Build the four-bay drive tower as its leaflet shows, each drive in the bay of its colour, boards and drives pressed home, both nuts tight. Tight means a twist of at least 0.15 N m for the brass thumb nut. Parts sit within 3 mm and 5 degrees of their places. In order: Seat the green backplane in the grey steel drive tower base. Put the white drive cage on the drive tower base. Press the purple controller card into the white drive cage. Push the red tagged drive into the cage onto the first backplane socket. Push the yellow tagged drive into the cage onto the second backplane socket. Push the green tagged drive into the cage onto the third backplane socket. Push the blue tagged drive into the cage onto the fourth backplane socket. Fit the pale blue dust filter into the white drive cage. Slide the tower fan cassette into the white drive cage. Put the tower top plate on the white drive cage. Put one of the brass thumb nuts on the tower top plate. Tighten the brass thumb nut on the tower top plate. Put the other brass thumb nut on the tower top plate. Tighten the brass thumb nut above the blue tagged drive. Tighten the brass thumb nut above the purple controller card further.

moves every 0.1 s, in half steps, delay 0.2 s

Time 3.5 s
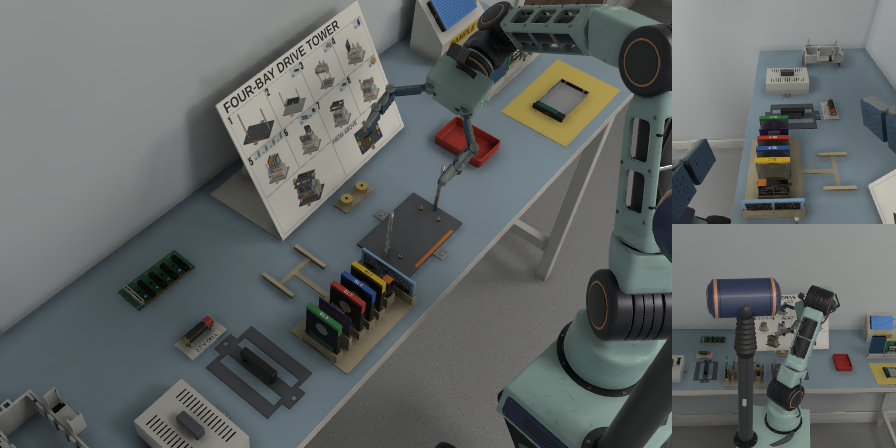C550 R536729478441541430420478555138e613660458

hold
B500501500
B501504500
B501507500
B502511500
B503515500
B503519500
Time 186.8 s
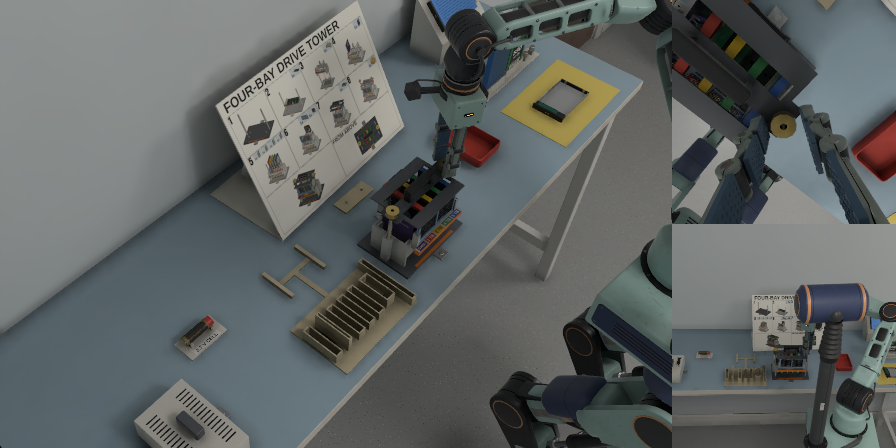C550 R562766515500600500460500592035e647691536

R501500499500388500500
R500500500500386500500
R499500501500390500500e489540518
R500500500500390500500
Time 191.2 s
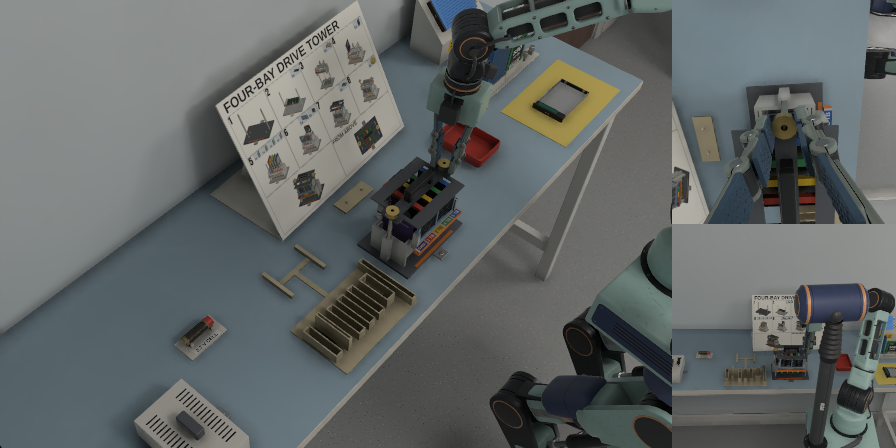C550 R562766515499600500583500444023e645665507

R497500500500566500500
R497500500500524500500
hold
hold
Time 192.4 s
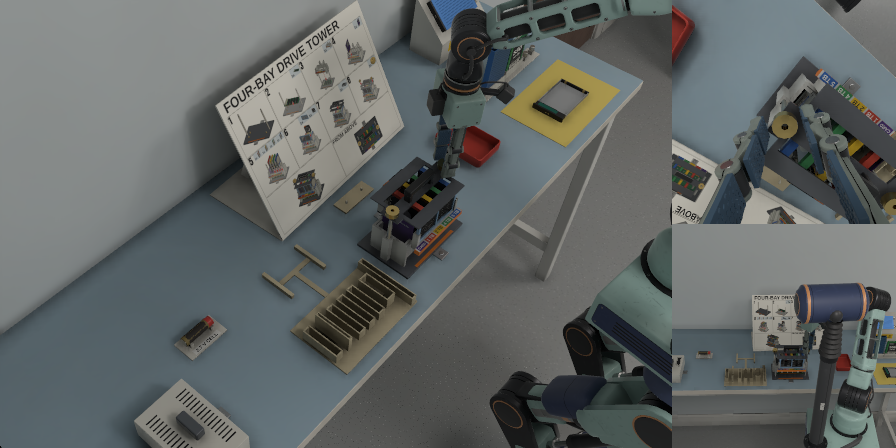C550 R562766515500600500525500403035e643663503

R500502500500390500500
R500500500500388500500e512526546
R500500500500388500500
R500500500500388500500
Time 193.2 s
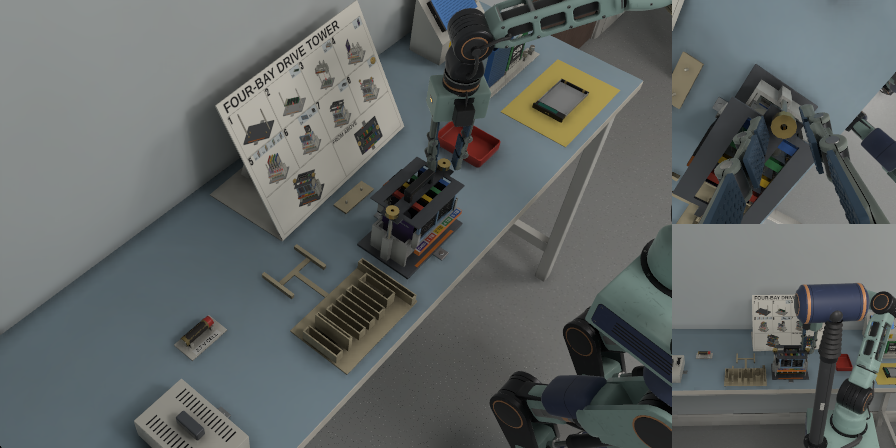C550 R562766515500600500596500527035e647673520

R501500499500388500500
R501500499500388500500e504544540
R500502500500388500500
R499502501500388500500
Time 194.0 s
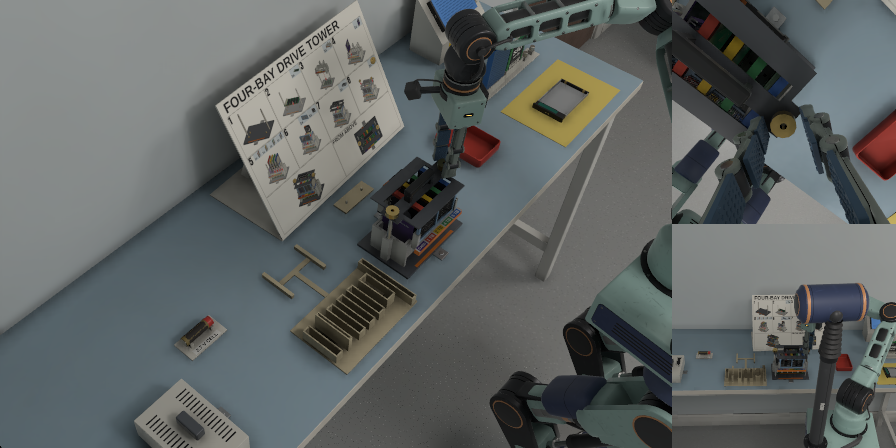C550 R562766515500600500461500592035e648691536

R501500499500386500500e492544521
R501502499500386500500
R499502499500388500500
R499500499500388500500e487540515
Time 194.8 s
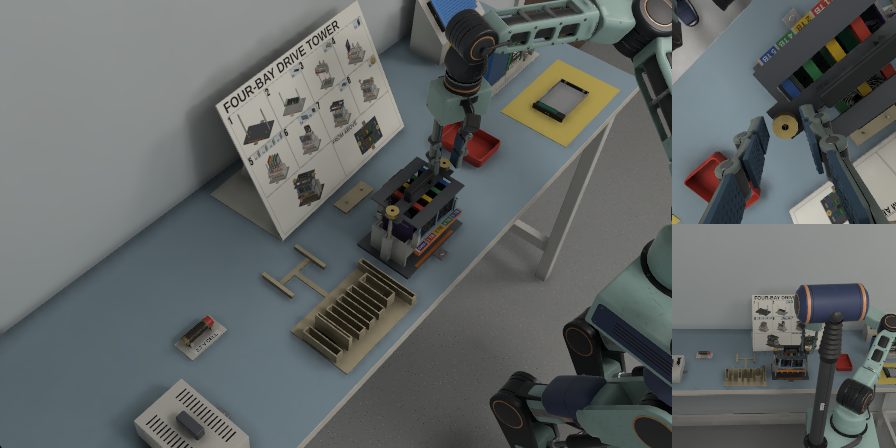C550 R562766515499600500414499450035e645710545

R500498500500390500500
R500500500500388500500
R500502500501396501478
R500500500501432501500
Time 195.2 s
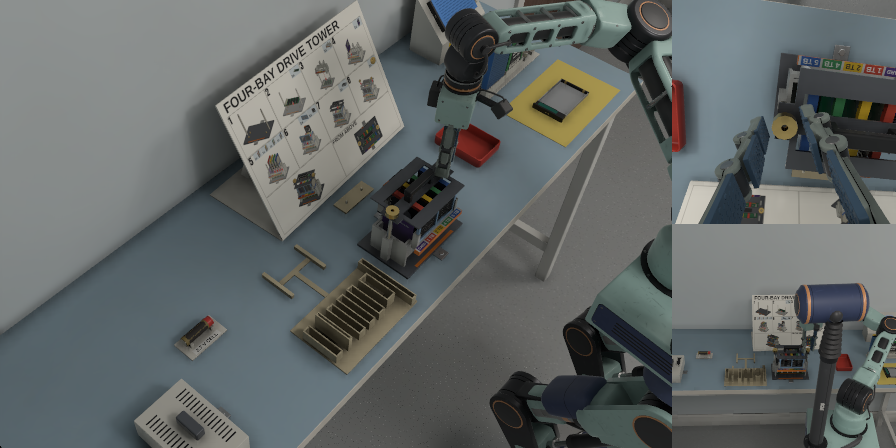C550 R562766515500600499480499402035e643713546

Re493510501
hold
hold
R500500500500500500500
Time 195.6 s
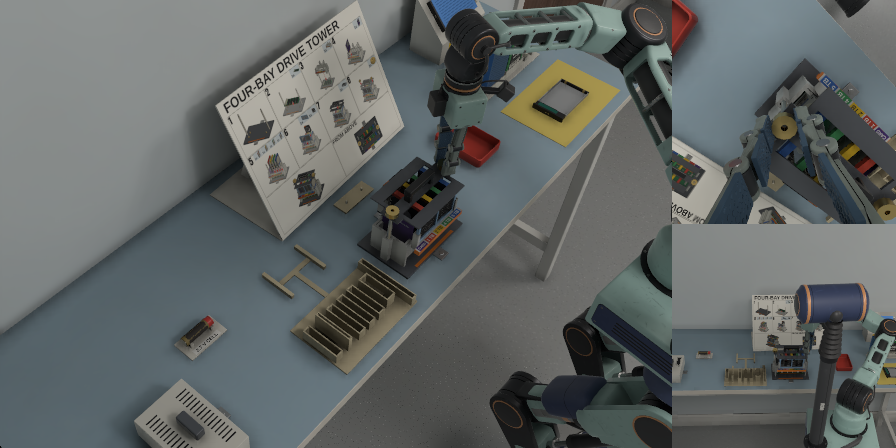C550 R562766515499600500530500405024e642717547

R500500500500508500500
R500500500500548500500
R500500500500590500500
R500500500499608499500e506470492
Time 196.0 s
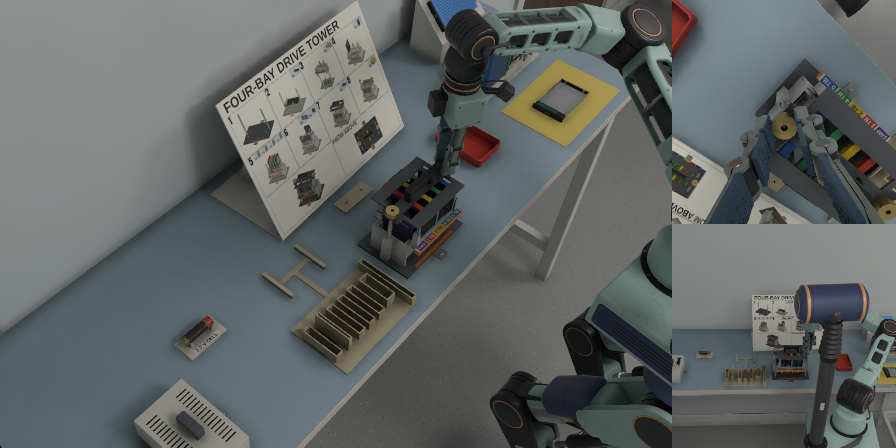C550 R562766515499600500528500404023e642717547

R500500500499614499500
R500500500500616500500e508468490
R500500500500614500500
R500500503500612500500
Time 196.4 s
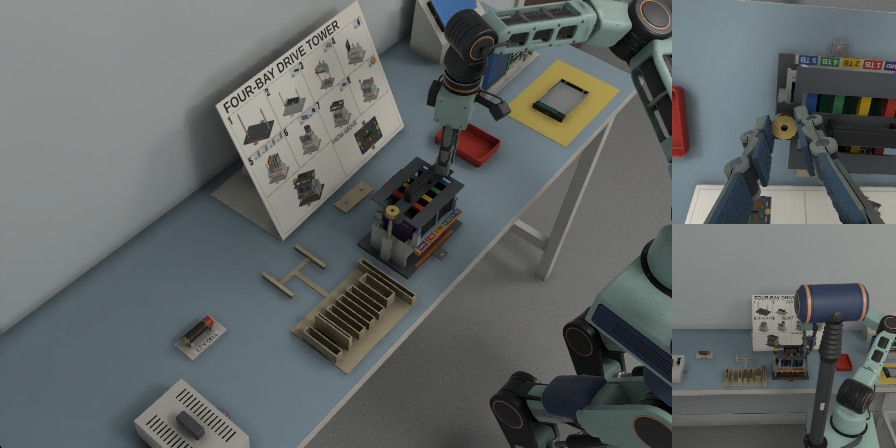C550 R562766515500600500455500411023e644710545

R500500503500612500500e509462483
R500500503501616499500
R501500501501616499500
R503500503501612499500e508460479
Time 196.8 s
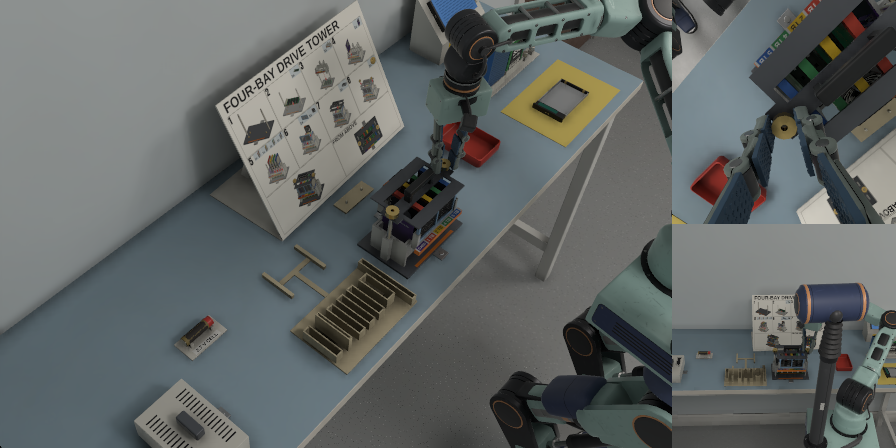C550 R562766515499600499403499475023e646702542

R503502503500612500500
R503502503500616500500
R503502503500616497500
R503502503500614497500e500456467
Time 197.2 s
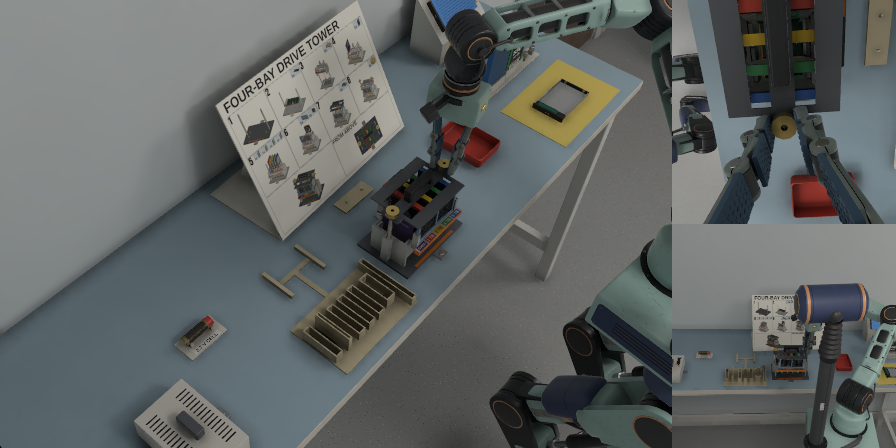C550 R562766515499600499418500557023e648693537

R504502502500614497500
R504502502501616499500
R503502500500612497500e496460463
R503502500500612497500
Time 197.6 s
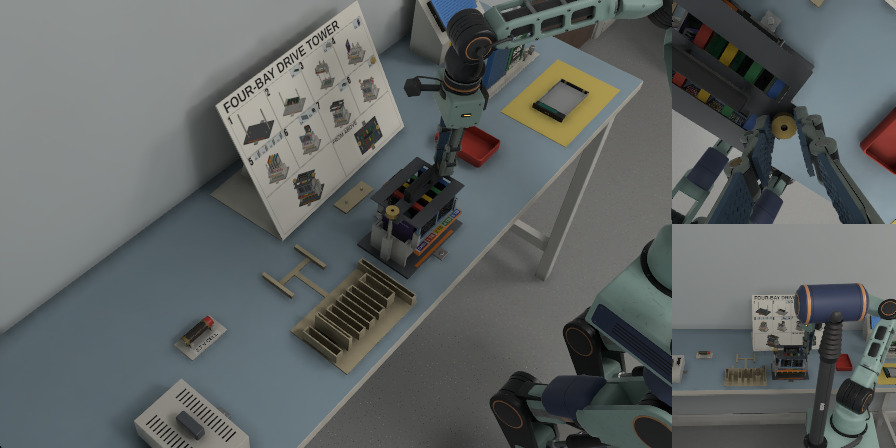C550 R562766515499600499491501600023e648683530

R503502500500614497500
R503502500500614497500
R503502500500614497500
R501502499501614499500e491470457
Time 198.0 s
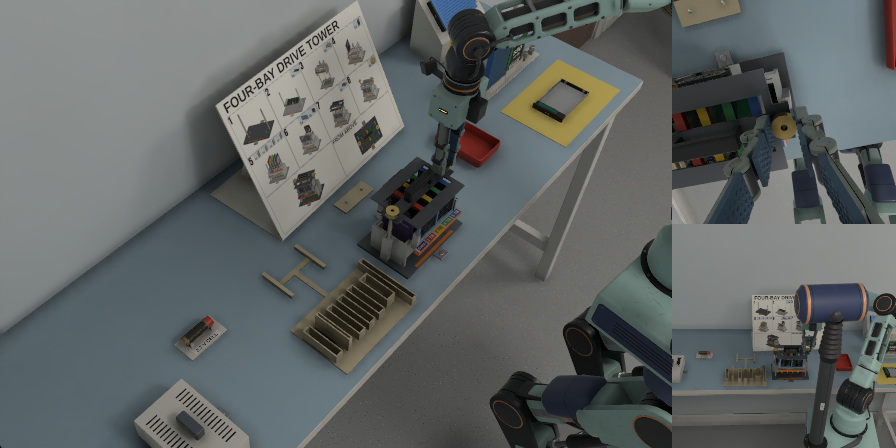C550 R562766515499600500569501572023e648674521

R501502499500614500500
R501502499499614499500
R500500500499614499500e490484471
R500502500499612499500e492490480
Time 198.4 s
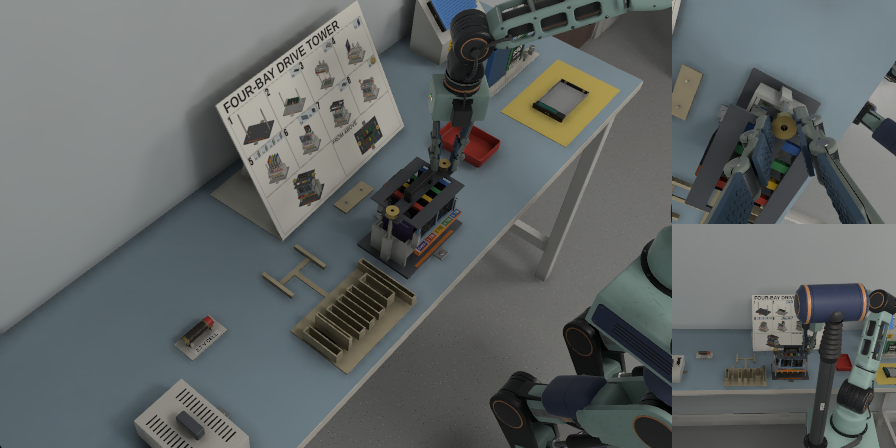C550 R562767515499600500600501495023e646667512

R500502500499614499500
R499502499499614499500e489486470
R497500500501604499500
R497500500500566500500
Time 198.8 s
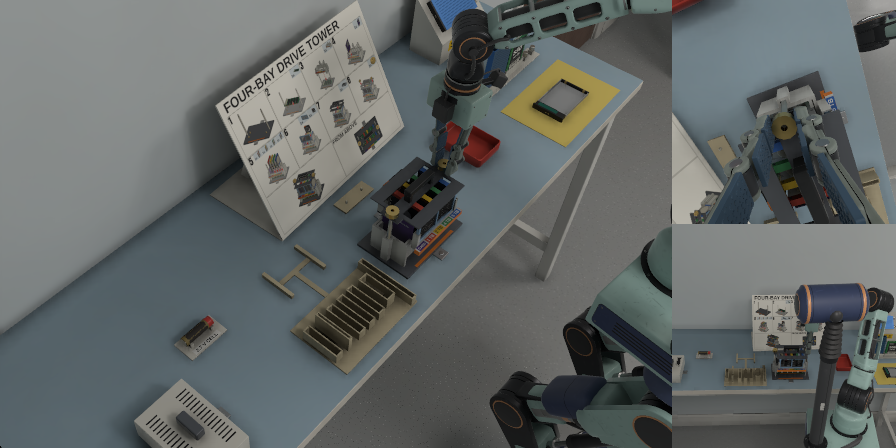C550 R562767515499600499561500421023e644664505

R499500501500524500500
hold
hold
R499500501500500500512
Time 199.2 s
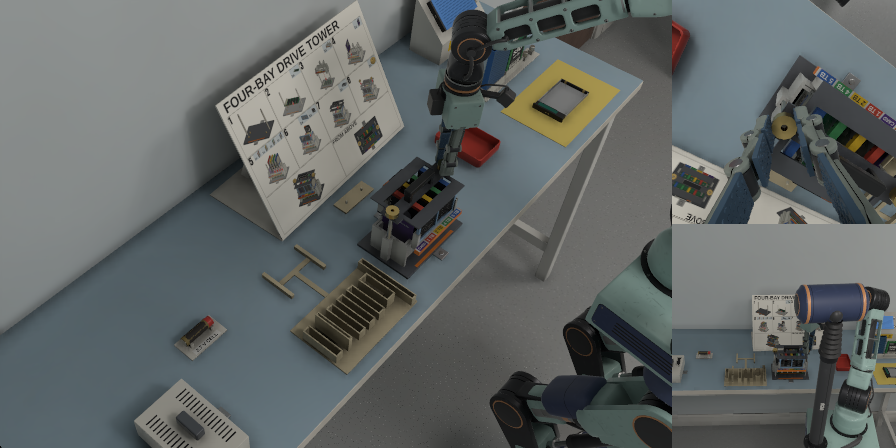C550 R562767515500600500515500401023e642662501

hold
hold
hold
R500500500500492500500
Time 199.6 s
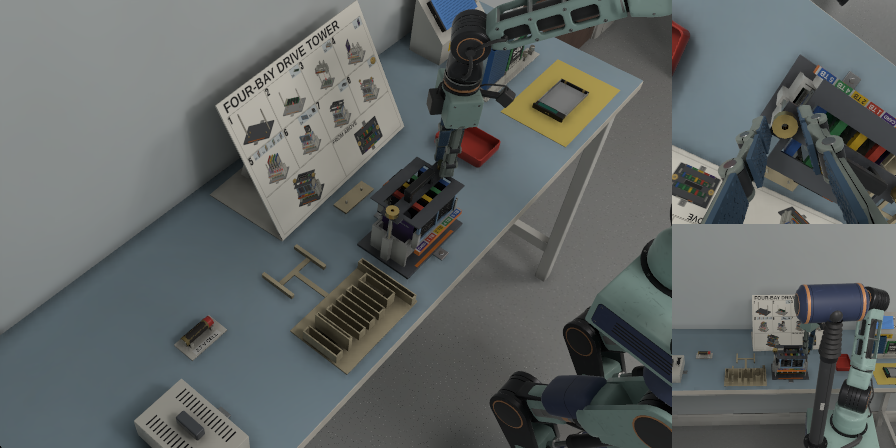C550 R562767515500600500515500401035e642662501

R500502500500456500500
R500502500500418500500
R500500500500402500500e513516535
R500498500500400500500
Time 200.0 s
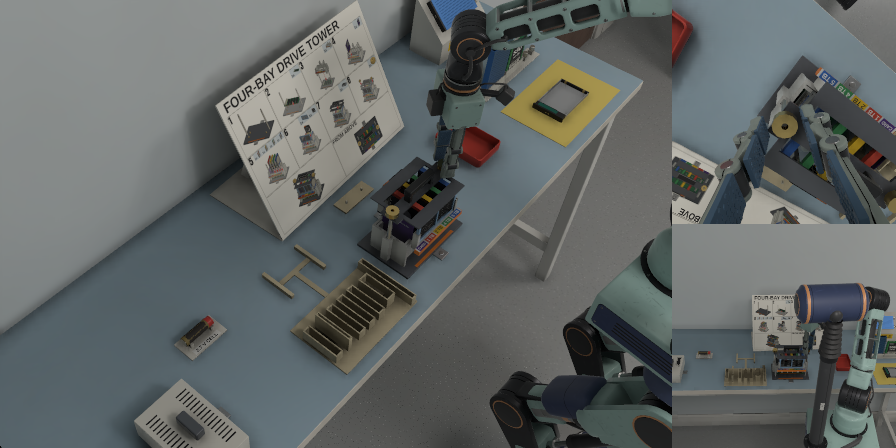C550 R562767515500600500528500404035e642663502

R500500500500398500500
R501502499500398500500
R501502499500398500500
R500500500500400500500e511526542
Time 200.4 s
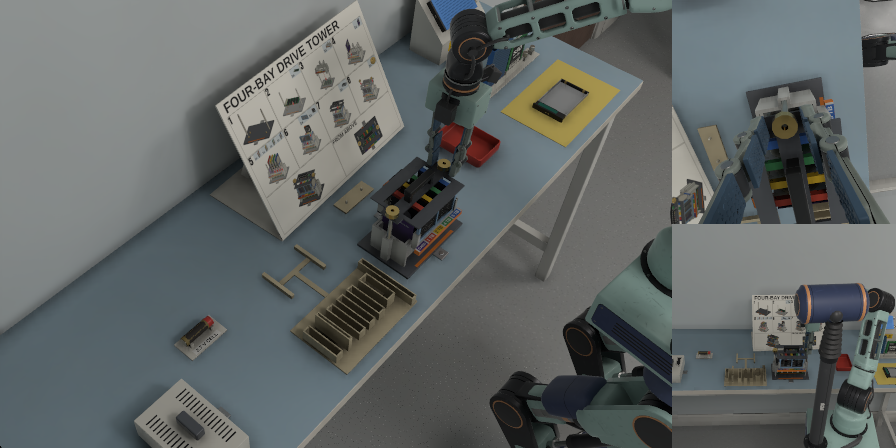C550 R562767515500600500586500449035e645666509

R500500500500400500500
R500500500500398500500
R500500500500398500500
R500500500500398500500e507538543
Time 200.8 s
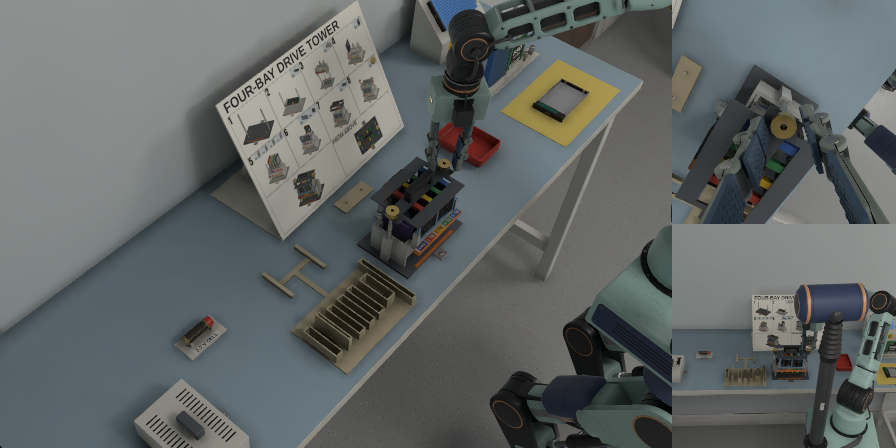C550 R562767515500600500597500523035e647672518

R500500500500398500500
R500502500500406500478
R500502500500442500500
R500500500500480500500
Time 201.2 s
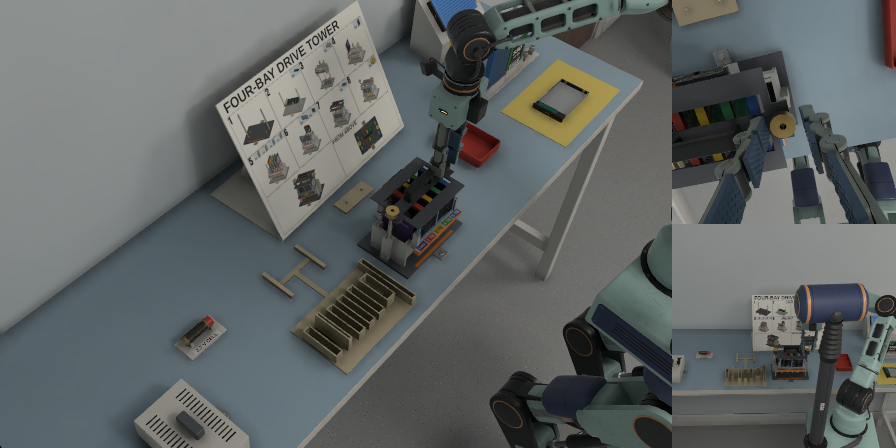C550 R562766515500600500553500585035e648679526

hold
R501498501500500500500
hold
R501498501500508500500
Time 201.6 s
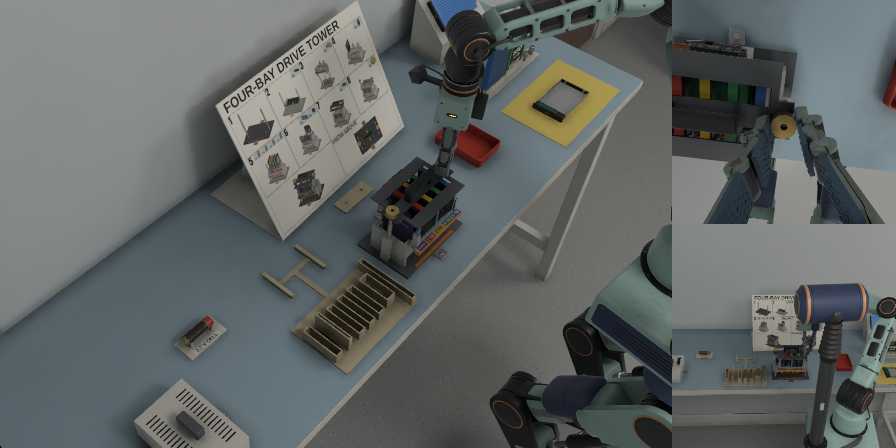C550 R562767515500600500530500596023e648682529

R501498501500546500500
R501498501500586500500
R501498501500606500500e496464463
R501498501501610499500
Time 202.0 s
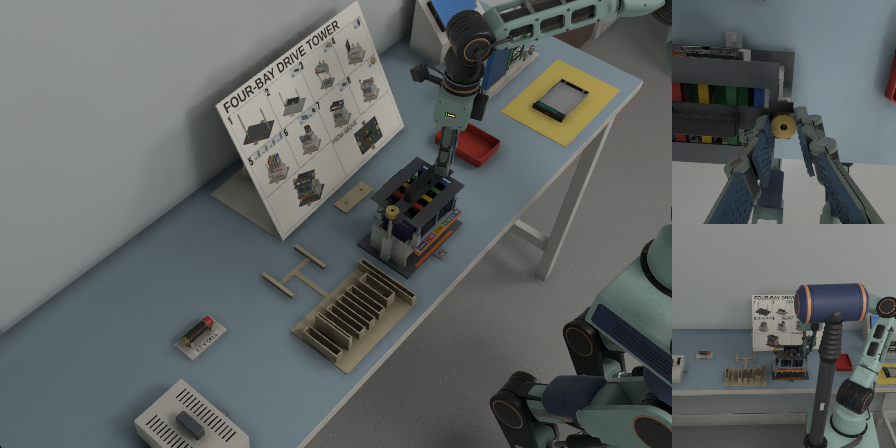C550 R562767515500600499542501591023e648680528

R501498501501612499500
R501498501501610499500
R501498501500610500500e492470459
R501498501500606500500
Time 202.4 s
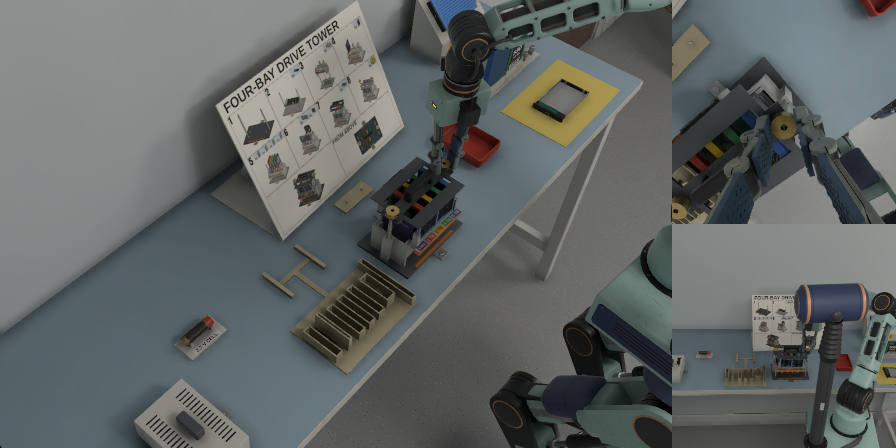C550 R562767515500600499595501533023e647672519

R501498501500568500500
R500496500500526500500
hold
hold
